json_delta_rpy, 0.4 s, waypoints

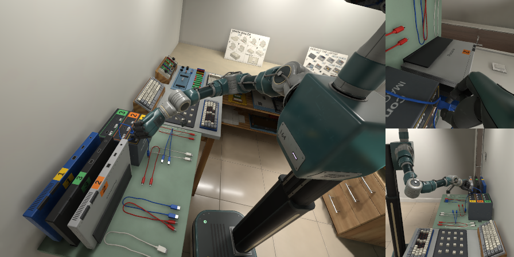R 570 -183 184, 84 -11 -54, 12 99 -3, 3, tips 16 34 124, 16 59 126, 7 45 62, -10 43 56, -22 42 51. Base. Camera 440 329 716, -14 -72 -68, -99 4 16

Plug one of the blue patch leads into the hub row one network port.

{"arm": {"position": {"x": -0.1, "y": -0.1, "z": -2.9}, "rotation": {"roll": 0.0, "pitch": 0.1, "yaw": 0.0}, "grip": 0.00, "thumb": {"thumb_x": 0.4, "thumb_y": 11.1, "thumb_z": -3.1}, "index": {"index_x": 2.0, "index_y": -11.9, "index_z": -4.0}, "middle": {"middle_x": 0.0, "middle_y": 0.1, "middle_z": 0.0}, "ring": {"ring_x": -0.1, "ring_y": 0.3, "ring_z": -0.2}, "little": {"little_x": 0.6, "little_y": -0.7, "little_z": 0.2}}, "base": {"forward": -0.1, "left": -0.2, "turn_left": 0.0}}
